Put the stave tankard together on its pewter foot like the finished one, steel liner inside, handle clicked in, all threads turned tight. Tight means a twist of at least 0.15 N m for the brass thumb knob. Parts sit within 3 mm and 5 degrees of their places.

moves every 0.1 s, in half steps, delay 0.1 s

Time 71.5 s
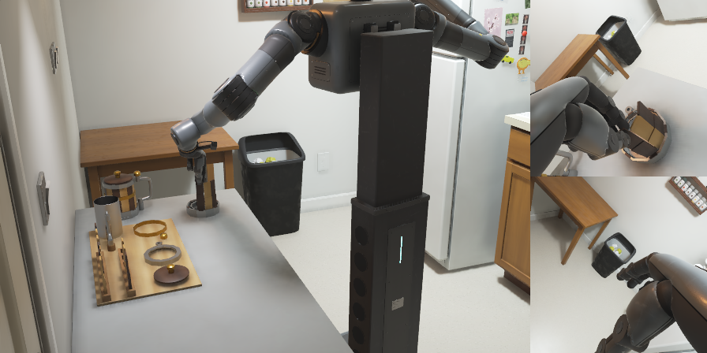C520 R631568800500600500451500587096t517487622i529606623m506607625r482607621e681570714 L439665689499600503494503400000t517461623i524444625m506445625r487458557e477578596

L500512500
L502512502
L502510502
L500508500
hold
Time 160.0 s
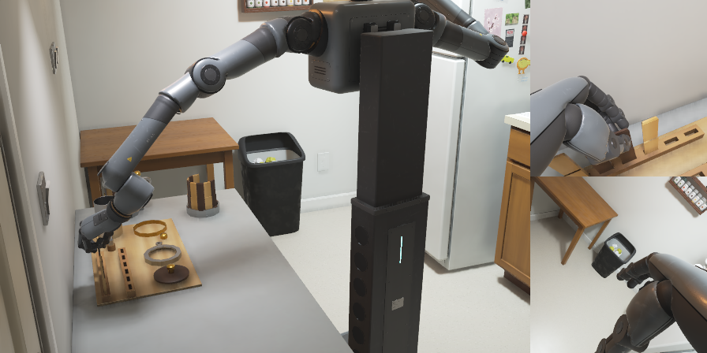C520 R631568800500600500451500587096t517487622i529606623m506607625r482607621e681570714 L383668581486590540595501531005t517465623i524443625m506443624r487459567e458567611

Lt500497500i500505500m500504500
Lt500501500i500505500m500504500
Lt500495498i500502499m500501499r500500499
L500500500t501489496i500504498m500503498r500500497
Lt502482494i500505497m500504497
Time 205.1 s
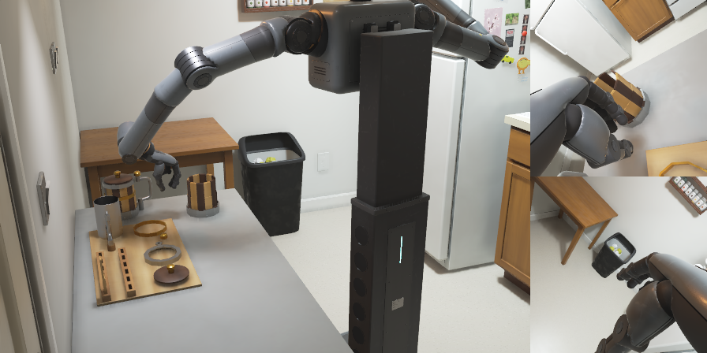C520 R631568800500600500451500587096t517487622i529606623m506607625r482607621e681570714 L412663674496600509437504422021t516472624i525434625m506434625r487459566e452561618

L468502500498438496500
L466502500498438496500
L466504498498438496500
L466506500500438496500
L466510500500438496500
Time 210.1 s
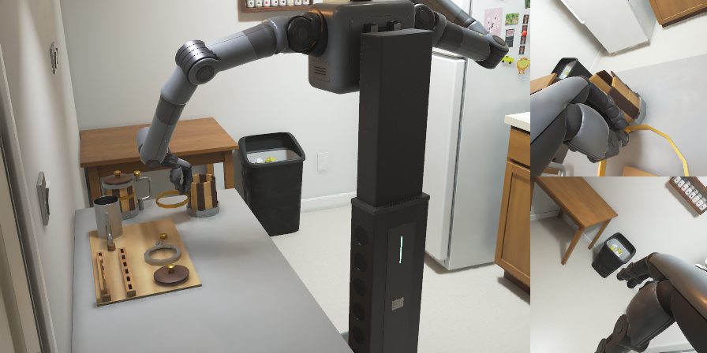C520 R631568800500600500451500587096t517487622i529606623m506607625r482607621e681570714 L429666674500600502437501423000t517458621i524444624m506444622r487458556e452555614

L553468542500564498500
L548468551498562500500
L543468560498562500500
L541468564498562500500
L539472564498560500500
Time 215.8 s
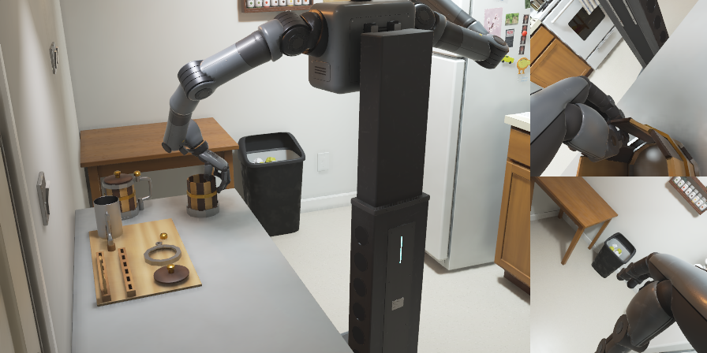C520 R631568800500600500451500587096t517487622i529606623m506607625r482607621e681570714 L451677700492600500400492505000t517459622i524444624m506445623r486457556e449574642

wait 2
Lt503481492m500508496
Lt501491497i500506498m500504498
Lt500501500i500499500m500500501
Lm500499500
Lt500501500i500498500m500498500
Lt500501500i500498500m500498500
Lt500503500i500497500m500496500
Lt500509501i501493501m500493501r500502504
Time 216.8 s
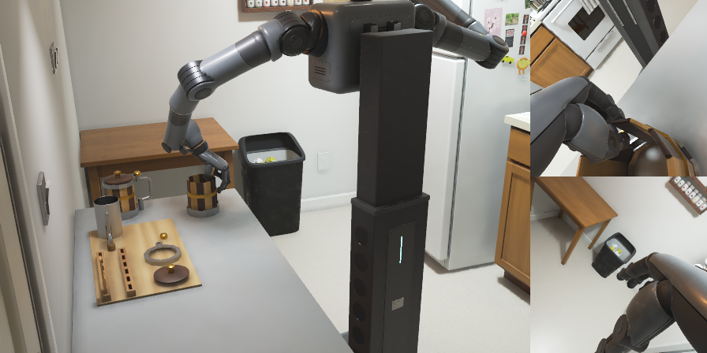C520 R631568800500600500451500587096t517487622i529606623m506607625r482607621e681570714 L451677700492600500400492505004t517462622i525441624m506442623r486457556e449574642

Lt500509501r500501505
Lr500501505
Lt499504501m500498501r500501506
hold
Lr500501504
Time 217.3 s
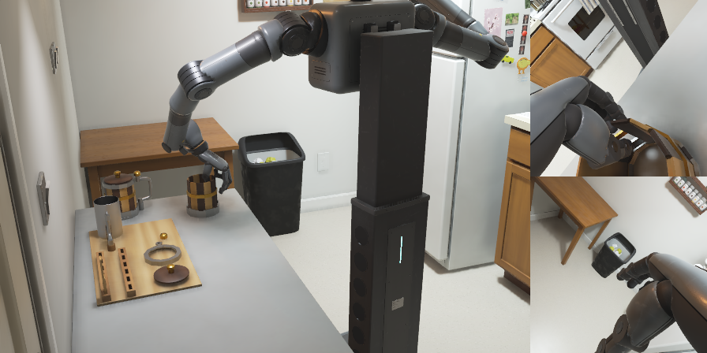C520 R631568800500600500451500587096t517487622i529606623m506607625r482607621e681570714 L451677700492600500400492505020t517472624i525435625m506435625r487459565e449574642

hold
hold
L500498500
hold
L500486500
L500468500
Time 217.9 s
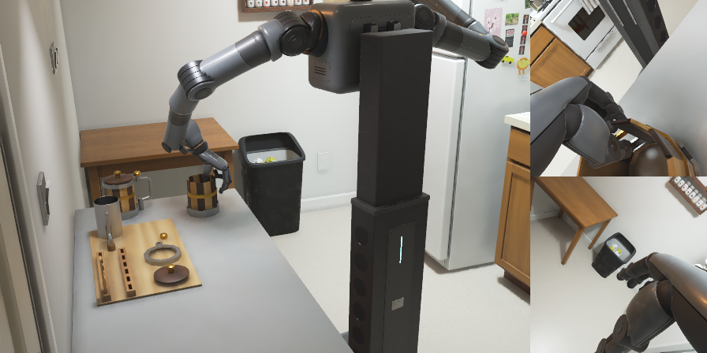C520 R631568800500600500451500587096t517487622i529606623m506607625r482607621e681570714 L451675700492600500400492505020t517472624i525435625m506435625r487460566e449573641

L500444500500502500500
L498422496
L489426475502512498500
L476448444506530497500
L465472421506544495500
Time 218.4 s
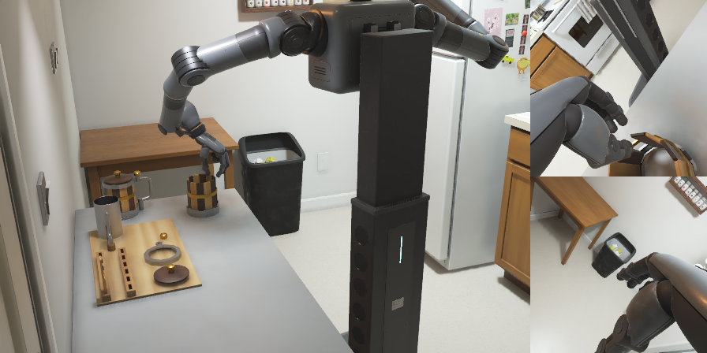C520 R631568800500600500451500587096t517487622i529606623m506607625r482607621e681570714 L447658692493600504402492521020t516472624i525435625m506435625r487460566e446560634

L460488410506550495500
L457498408508552495500
L457500408508554495500
L459500408505554493500
L459500408503552494500
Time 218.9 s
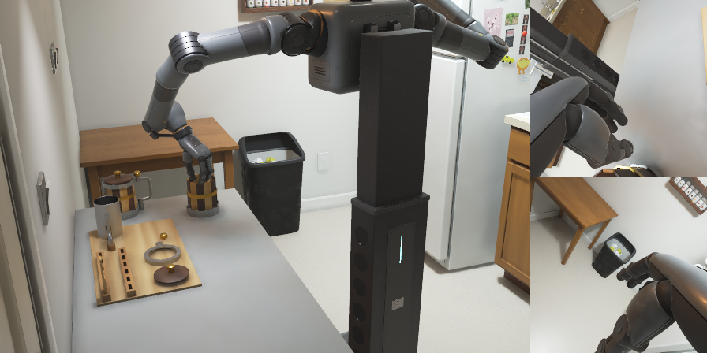C520 R631568800500600500451500587096t517487622i529606623m506607625r482607621e681570714 L436657667502599512424494565020t516472624i525435625m506435625r487460566e447551626

L457500408503552494500
L458500410505554493500
L458500410503554492500
L458500410501552492500
L458500410501552492500
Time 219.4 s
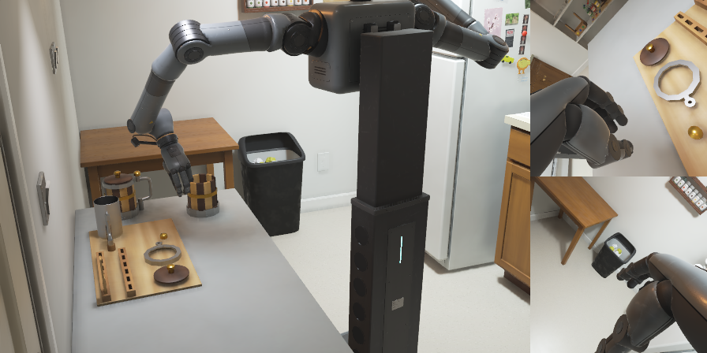C520 R631568800500600500451500587096t517487622i529606623m506607625r482607621e681570714 L426657645514598511460496592020t516472624i525435625m506435625r487460566e448544621

L458500410501552492500
L458500412501552492500
L460498412499554492500
L460498412499554492500
L460500412499552492500
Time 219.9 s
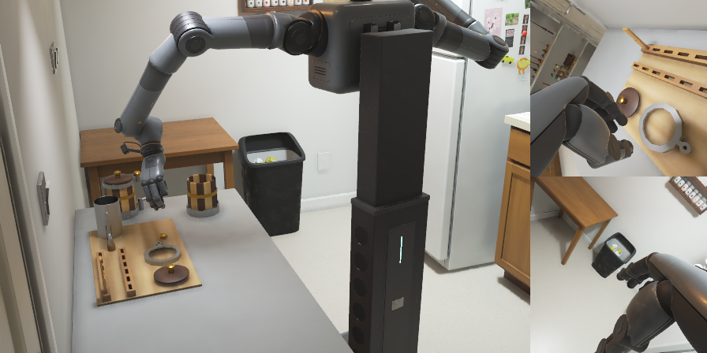C520 R631568800500600500451500587096t517487622i529606623m506607625r482607621e681570714 L414657620526597501509496599020t516472624i525435625m506435625r487460566e450539618

L460500412497552492500
L460498412495552494500
L460500414495552494500
L460500414495552494500
L462500412495554494500
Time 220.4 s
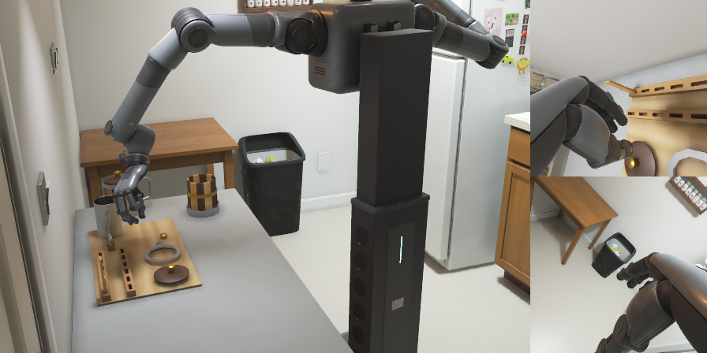C520 R631568800500600500451500587096t517487622i529606623m506607625r482607621e681570714 L403657595528594483556498583020t516472624i525435625m506435625r487460566e451537615

L462498412494554497500
L462500412494552497500
L462502414494552497500
L465506421494548499500
L470514431494540499500
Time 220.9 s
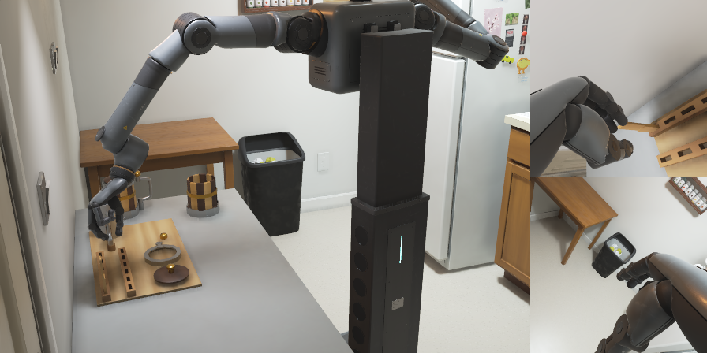C520 R631568800500600500451500587096t517487622i529606623m506607625r482607621e681570714 L391658569518591464590499543020t516472624i525435625m506435625r487460566e453540612

L478520448496530500500
L488528469498518502500
L494524487498508502500
L497510494
L498500500500500500500
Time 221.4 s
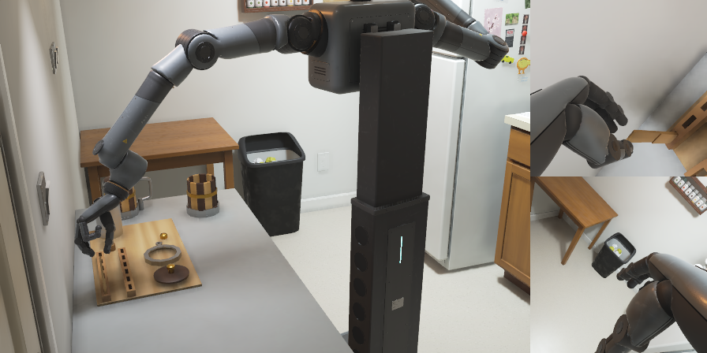C520 R631568800500600500451500587096t517487622i529606623m506607625r482607621e681570714 L389662562513591460595500531020t516472624i525435625m506435625r487460566e454549610

hold
L500500500
hold
hold
L500510500
L500524500t500498500i500501500m500501500
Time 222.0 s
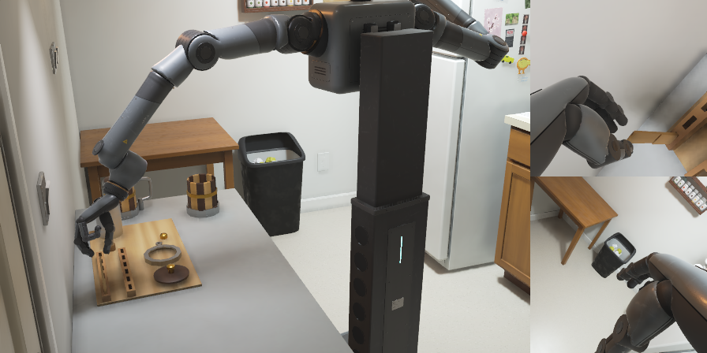C520 R631568800500600500451500587096t517487622i529606623m506607625r482607621e681570714 L389663562513591460595500531020t516472624i525435625m506435625r487460566e454549610

L502532502t500497500
L502530500t501493498i500503499m500503499r500500499
L500520500t500498500i500503500m500503500r500500501
Lt500495499i500502499m500502499r500501500
L500500500t501492498i500504499m500504499r500500498
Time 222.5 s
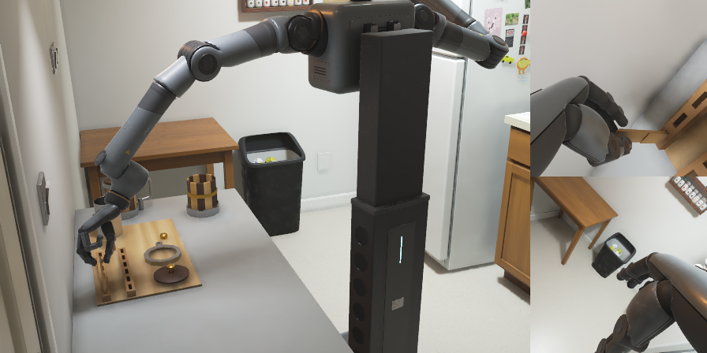C520 R631568800500600500451500587096t517487622i529606623m506607625r482607621e681570714 L389669563514591460595500532012t517467623i525438624m506438624r487460567e455556610

Lt500499500i500501500m500501500r500499500
L500500500t500498499i500502500m500502499r500499499
Lt499501502i500501501m500503501r500500502
Li500503501
Lt500499501i500503501m500503501
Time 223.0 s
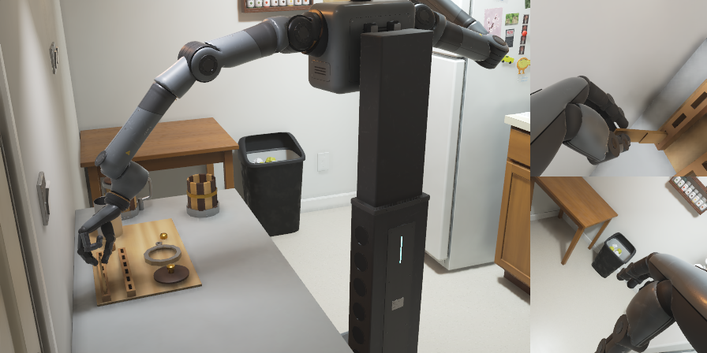C520 R631568800500600500451500587096t517487622i529606623m506607625r482607621e681570714 L389669563513591460595500532006t517463623i525441624m506441624r487460566e455556610

Lt500495500i500505500m500505500
Li499506500m500505500
Lt500498499i500502499m500501499
Lt501492497i500504498m500503498r500500498
Lt502486495i500506497m500505497r500500497
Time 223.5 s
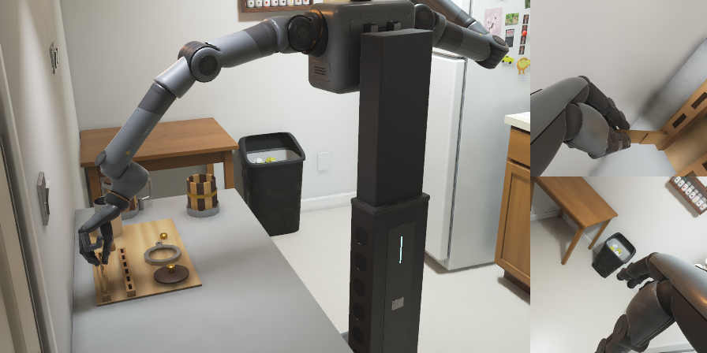C520 R631568800500600500451500587096t517487622i529606623m506607625r482607621e681570714 L389669563513591460595500532002t516463624i524445625m506444625r487460567e455556610

Lt502483494i499508497m500507497
Lr500500497
Lr500500497
Li499509497r500500497
Lr500500497
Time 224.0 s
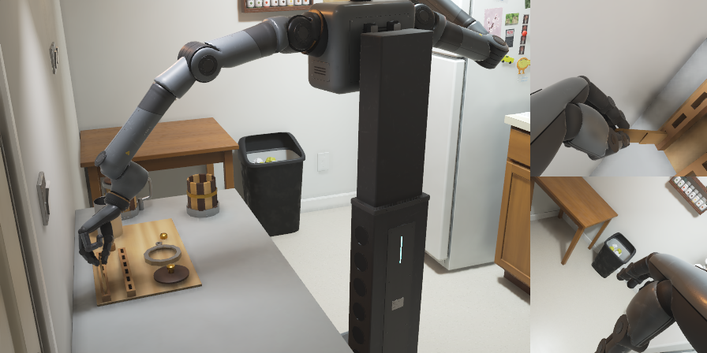C520 R631568800500600500451500587096t517487622i529606623m506607625r482607621e681570714 L389669562513591460595500532000t516461623i524444625m506445625r487460562e455556610

hold
Lm500507496r500500497
hold
hold
L500478500r500499499
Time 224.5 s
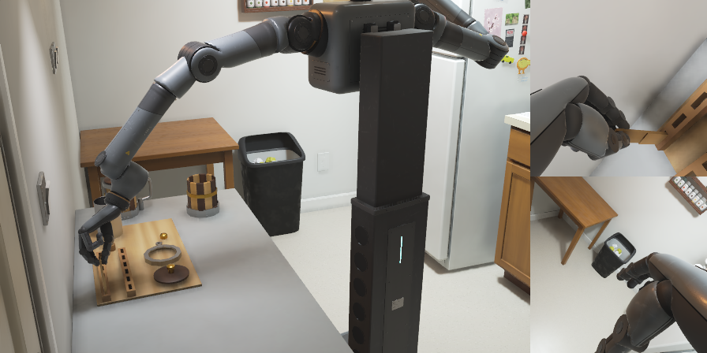C520 R631568800500600500451500587096t517487622i529606623m506607625r482607621e681570714 L389669563513591460595500532000t516461623i524445625m506445624r487460558e455556610

L500456500
L502432502500502500500
L507416505m500507497r500499499
L511404511
L519402522502502500500
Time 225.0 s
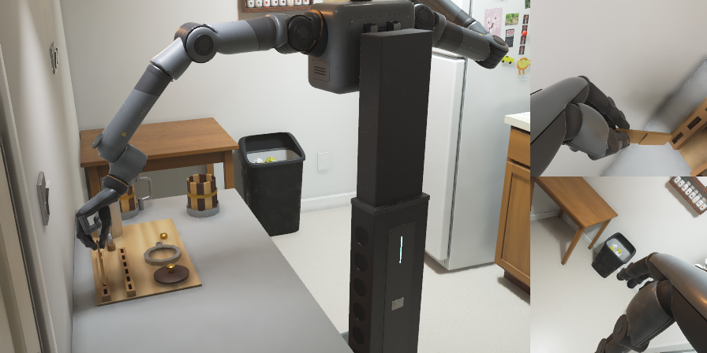C520 R631568800500600500451500587096t517487622i529606623m506607625r482607621e681570714 L389653563513591460595500530000t516461623i524445625m506445624r487458557e454536611

L532408537502504500500
L546418551500506500500
L562440569500508498500
L574462584500510498500e531422523
L581482592500512500500
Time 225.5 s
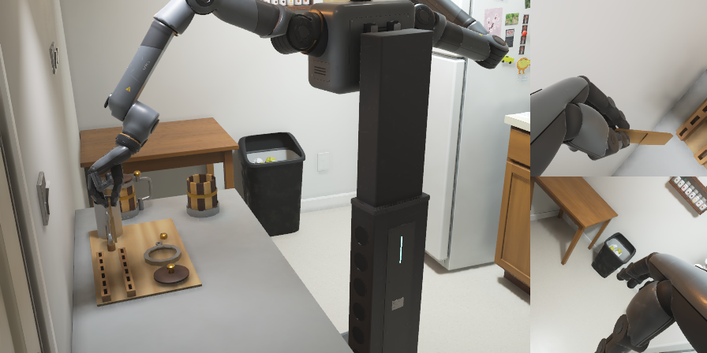C520 R631568800500600500451500587096t517487622i529606623m506607625r482607621e681570714 L401632576510591459597500525000t516461623i524445625m506445624r487458557e459509620

L581496594500514500500
L579502594500512500500
L573502596500512500500
L569500599500512500500
L566500601500510498500
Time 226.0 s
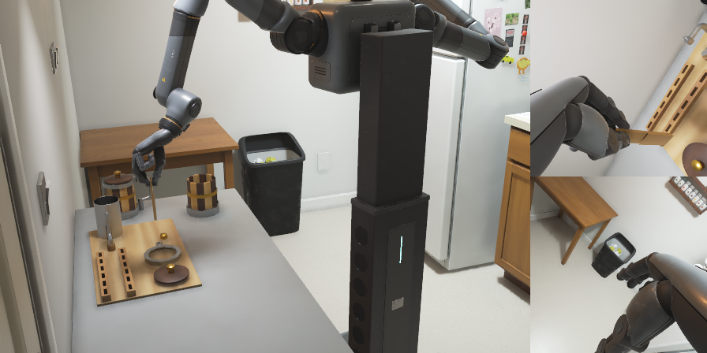C520 R631568800500600500451500587096t517487622i529606623m506607625r482607621e681570714 L424630605503591458599502512000t516461623i524445625m506445624r487458557e465501621

L560500606500510498500
L556500606500510500500
L552502607500510500500
L547502609502508500500
L541502612502508500500
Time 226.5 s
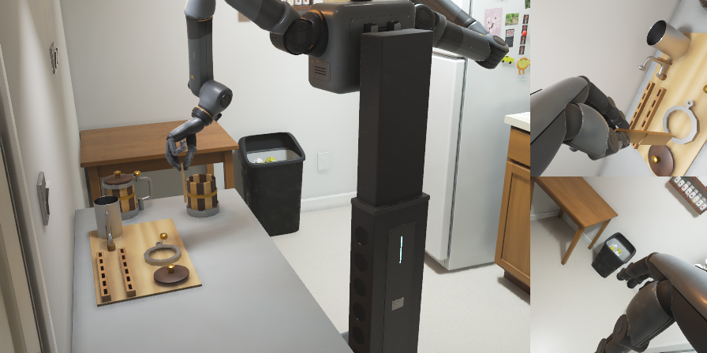C520 R631568800500600500451500587096t517487622i529606623m506607625r482607621e681570714 L438630632500591458600502503000t516461623i524445625m506445624r487458557e462505620

L535500615500508500500
L531500617500506500500
L527500618500504500500
L521502616500504500500
L517502617500506500500
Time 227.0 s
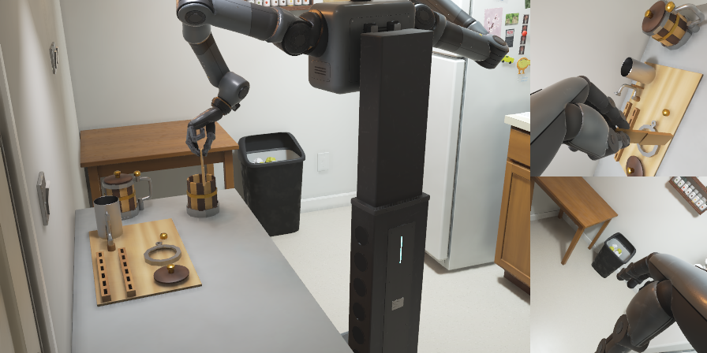C520 R631568800500600500451500587096t517487622i529606623m506607625r482607621e681570714 L448630667497591458600502497000t516461623i524445625m506445624r487458557e450531621

Re500500500 L517504619500506500500e468616554
L517508617500504502500
L516522609500504502500
L517538595500504500500e493576583
L511556565e496542575
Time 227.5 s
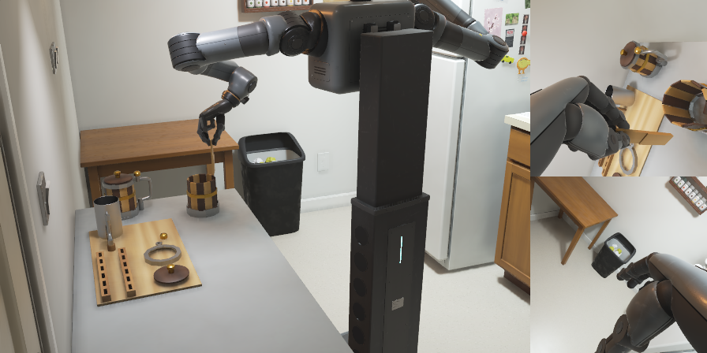C520 R631568800500600500451500587096t517487622i529606623m506607625r482607621e681570714 L452635697495590457600502493000t516461623i524445625m506445624r487458557e444559640

L506568536502502502500e498522557
L501560512e500512534
L500542500
L500522498
hold
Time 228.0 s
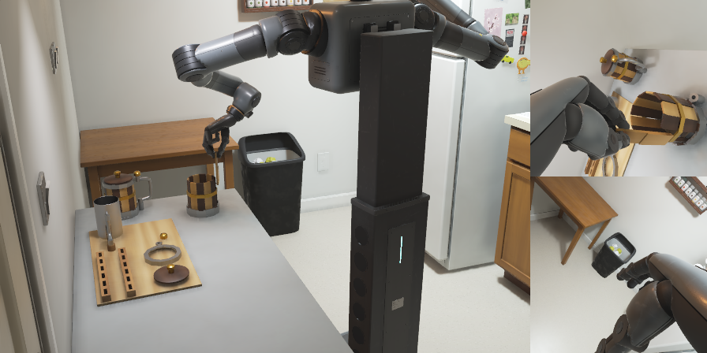C520 R631568800500600500451500587096t517487622i529606623m506607625r482607621e681570714 L453648702494591458600503493000t516461623i524445625m506445624r487458557e445564650

hold
hold
hold
L498502498
L498502498502500498500
L494502499
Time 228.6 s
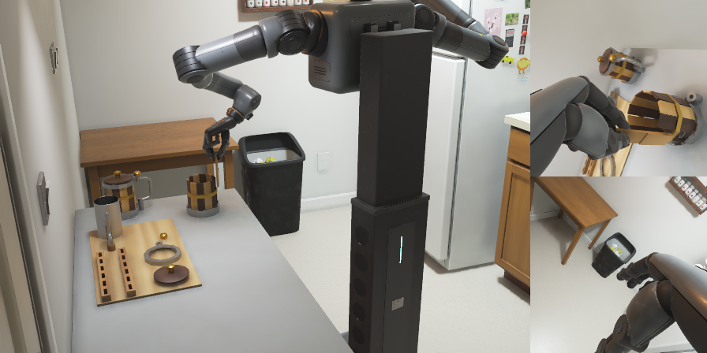C520 R631568800500600500451500587096t517487622i529606623m506607625r482607621e681570714 L453649702495591459600502493000t516461623i524445625m506445624r487458557e445563649

L490504501
L490504501
L490504501
L490506501
L494508501
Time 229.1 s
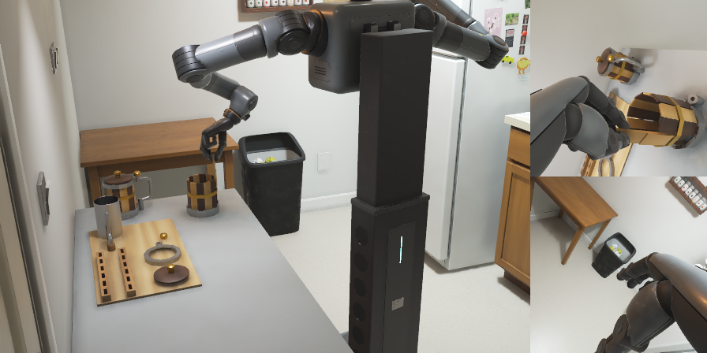C520 R631568800500600500451500587096t517487622i529606623m506607625r482607621e681570714 L450650702495591459600502493000t516461623i524445625m506445624r487458557e444563649

L498510500
L500510498
L502510498
L502510500
L500512500
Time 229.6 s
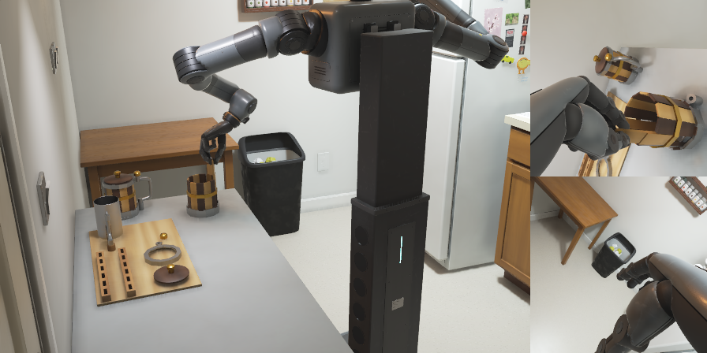C520 R631568800500600500451500587096t517487622i529606623m506607625r482607621e681570714 L450653702495591459600502493000t516461623i524445625m506445624r487458557e445565649

L498512500
L498510500
L500510500
L502512500
L502512500
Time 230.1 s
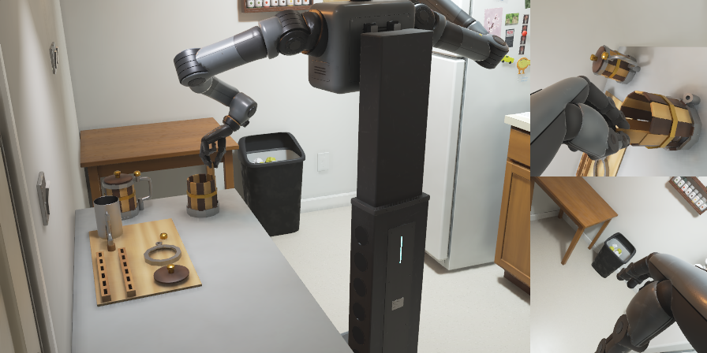C520 R631568800500600500451500587096t517487622i529606623m506607625r482607621e681570714 L450656702495591459600502493000t516461623i524445625m506445624r487458557e445566650

L500510500
L498510500
L500512500
L500512500
L500510500500500498500t503484494m500506497r500499500
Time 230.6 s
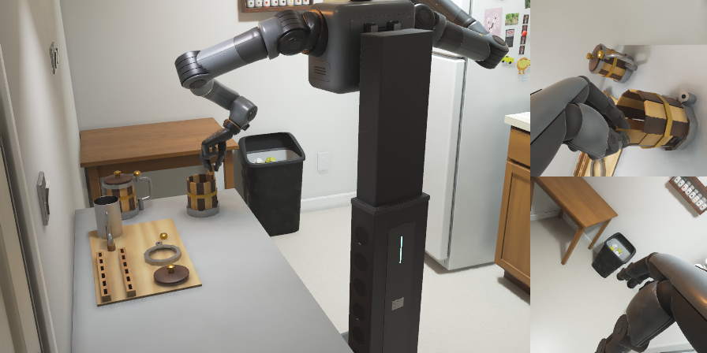C520 R631568800500600500451500587096t517487622i529606623m506607625r482607621e681570714 L450659702495591459600502493000t516461623i524445625m506445624r487458557e446568651

L500510500
L500512500
L500512498500500498500
L498510500
L498510500
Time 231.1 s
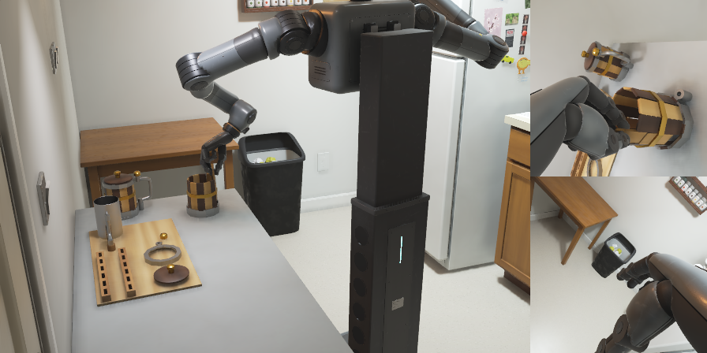C520 R631568800500600500451500587096t517487622i529606623m506607625r482607621e681570714 L450662702497591458600500493000t517461623i524445625m506445624r486457557e446569651

L500510500502502498500
L500510500
L500510500
L500512500
L500512500
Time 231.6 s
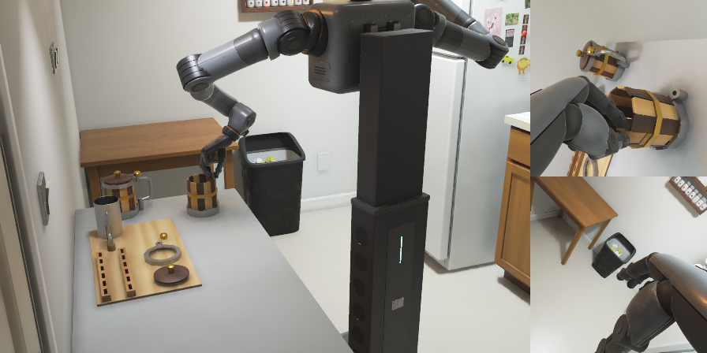C520 R631568800500600500451500587096t517487622i529606623m506607625r482607621e681570714 L449665702497591459600499492000t517461623i524445625m506445624r486457557e447571651

L500512500
L500510500
L502510500
L502512500
L500512500
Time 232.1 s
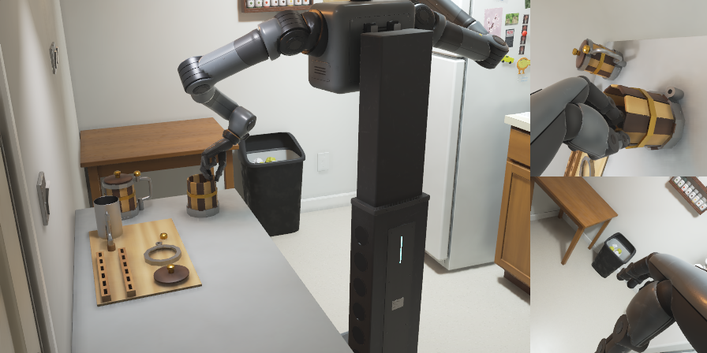C520 R631568800500600500451500587096t517487622i529606623m506607625r482607621e681570714 L450669702497591459600499492000t517461623i524444625m506445624r486457557e448572652

L500510500
L500506498
L500502498
hold
hold
L502504500498498502500
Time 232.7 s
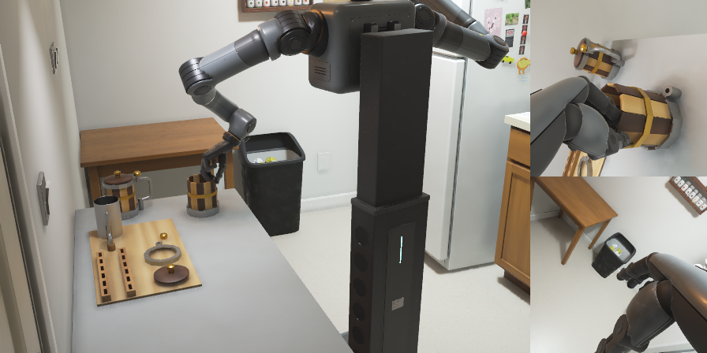C520 R631568800500600500451500587096t517487622i529606623m506607625r482607621e681570714 L450670702497591459600499492000t517461623i524445625m506445624r486457557e448573652

L502504500498498504500
L502504500
hold
L500502500
L500500500t502489496i499507497m500505498
Lt501496499i500502499m500502499
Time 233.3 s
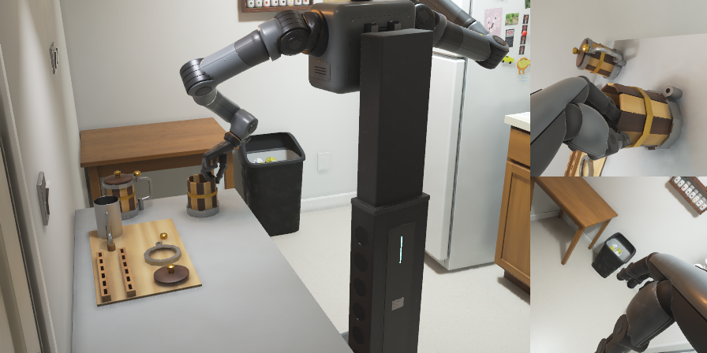C520 R631568800500600500451500587096t517487622i529606623m506607625r482607621e681570714 L450670702496591458600501493000t517461623i524444625m506445624r486457557e448574653

Lt500501500i500499500m500499500
Lt500501500i500498500
Lt500502500i500498500m500498500
Lt500502500i500498500m500497500
Lt500505500i501494500m500494500r500501501
Lt500508500i501492500m500492500r500501505
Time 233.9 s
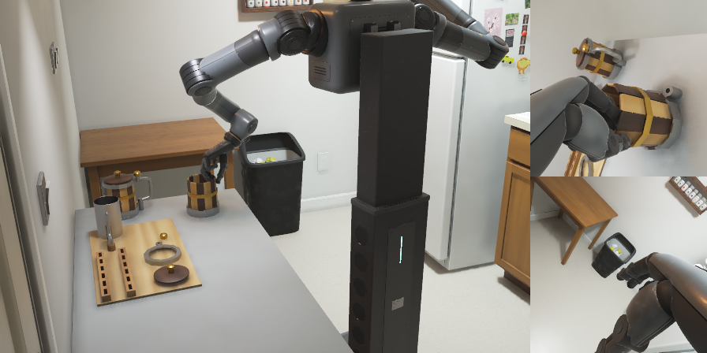C520 R631568800500600500451500587096t517487622i529606623m506607625r482607621e681570714 L450670702496591458600501493006t516464624i525442625m506442624r486457557e448574653

Lr500503507
Lr500502507
Li500499500r500501505
Lr500500503
hold
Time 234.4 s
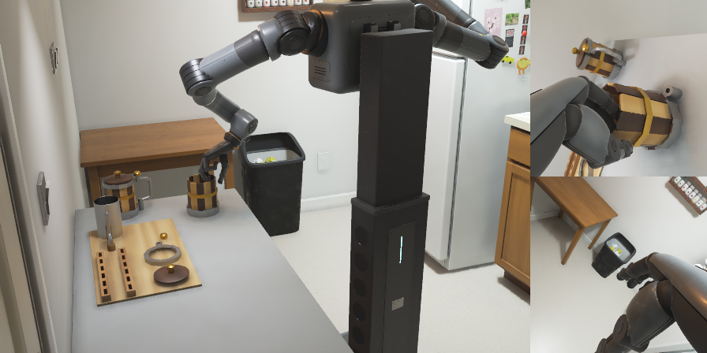C520 R631568800500600500451500587096t517487622i529606623m506607625r482607621e681570714 L450670702496591458600501493021t516472624i525434625m506434624r487460566e448574653

Lr500500501
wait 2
L500496500
L498478498
L493460495502500498500
L473452477504496496500
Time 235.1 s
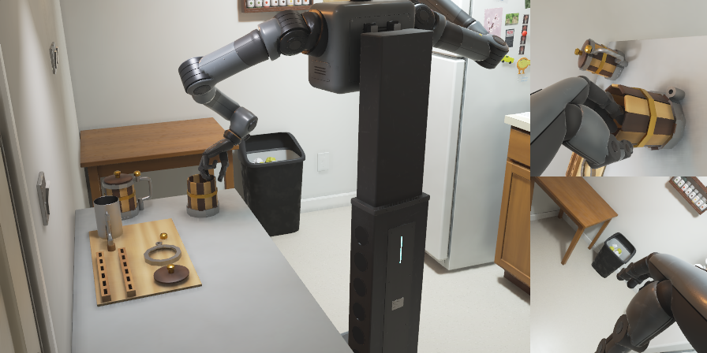C520 R631568800500600500451500587096t517487622i529606623m506607625r482607621e681570714 L449665702497591459600501493021t516472624i525434625m506434624r487460566e447571651

L450454453508490497500t501503500i500498500m500498500
L430468431510484499500t500505500i500496500m500495500
L418484417512480501500
L412490413514480500500
L410492414514480500500t500501500
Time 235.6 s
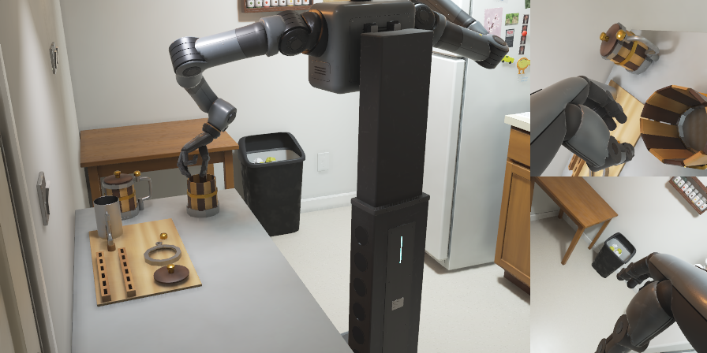C520 R631568800500600500451500587096t517487622i529606623m506607625r482607621e681570714 L428658681503595470600500509030t516476624i526430625m506430625r487460566e445553634

L410494414514482502500
L412494413512484503500
L412494413512484503500
L412494411514486502500
L412494411515488504500
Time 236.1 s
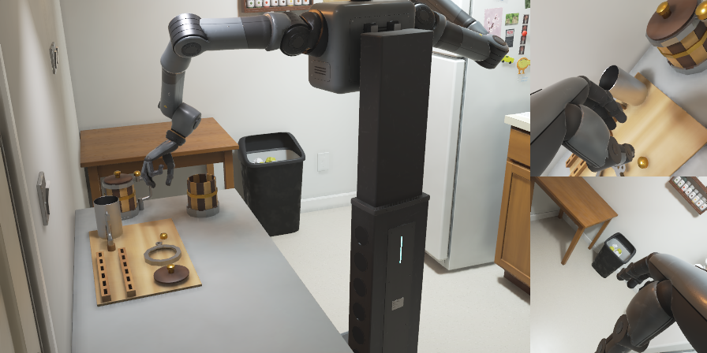C520 R631568800500600500451500587096t517487622i529606623m506607625r482607621e681570714 L406656660505598482597499523030t516477624i526430625m506430625r487460566e448539623

L412494411513490505500
L412494413513492505500
L414496415513494505500
L423502424513494505500
L437510437510494503500
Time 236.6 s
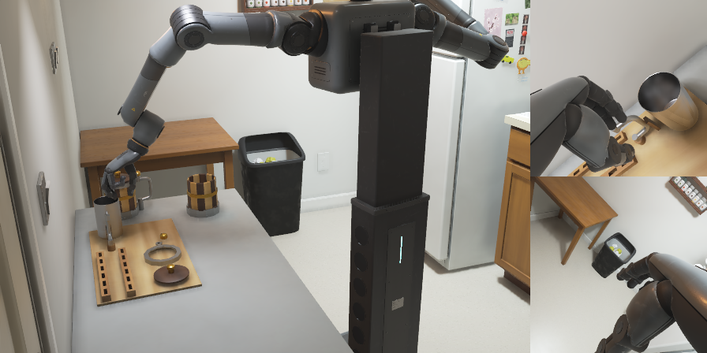C520 R631568800500600500451500587096t517487622i529606623m506607625r482607621e681570714 L380656636502600495595500531030t516477624i526430625m506430625r487460566e449537620

L457520459506496503500
L477526476
L491518491502500502500
hold
hold
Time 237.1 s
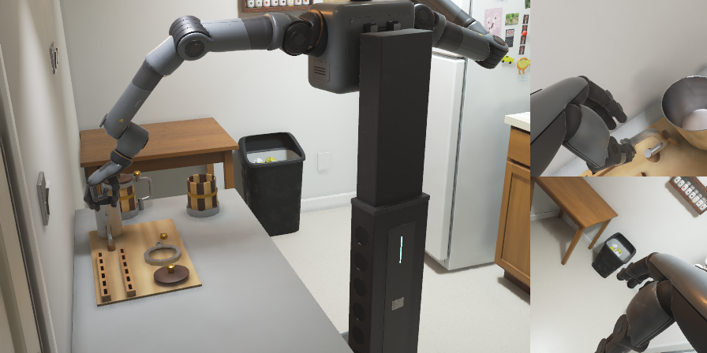C520 R631568800500600500451500587096t517487622i529606623m506607625r482607621e681570714 L375660631501600498595500532030t516477624i526430625m506430625r487460566e449542620

hold
hold
L500500500
L500508500
L500520500
L500528500
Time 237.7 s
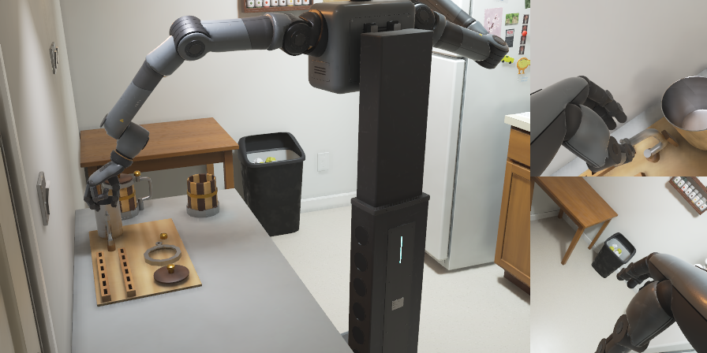C520 R631568800500600500451500587096t517487622i529606623m506607625r482607621e681570714 L375662631501600498595500532030t516477624i526430625m506430625r487460566e449544620

L500530500
L500528498t500499500i500501500m500501500
L500526500t501490498i500505499m500504499r500500499
L500518500t500497500i500503500m500502500r500500501
Lt501494499i500504499m500503499r500499500
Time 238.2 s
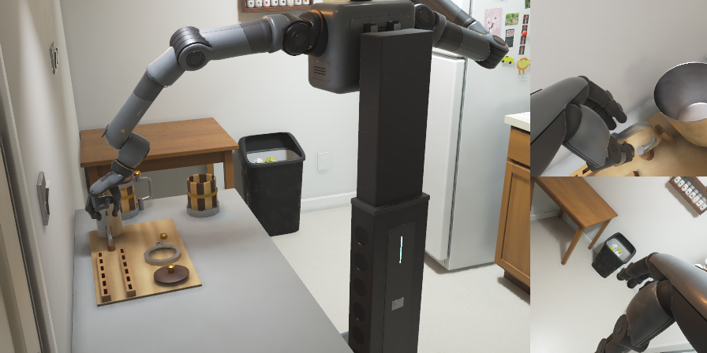C520 R631568800500600500451500587096t517487622i529606623m506607625r482607621e681570714 L375669631501600498595500532022t517471623i525434624m506432624r487460566e448551621

Lt501485496i499508498m500507498r500500498
Lt500499500i500501500m500501500r500501500
Lt501491498i500505499m500505499r500500499
Lt503479491i499512496m500511496r500500498
Lt506462479i498522491m500520490r500500497
